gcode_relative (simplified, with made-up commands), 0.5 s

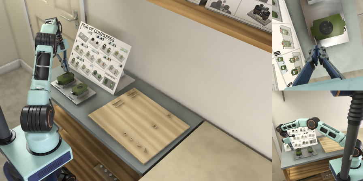R 441 464 67, 1 -24 -97, -100 -4 0, 2. Base. Camera -271 -859 1147, 53 54 -65, 72 -69 2

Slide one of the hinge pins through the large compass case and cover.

G91 G1 X0.4 Y-5.1 Z-0.5 A0.0 B0.0 C0.0 S0.0
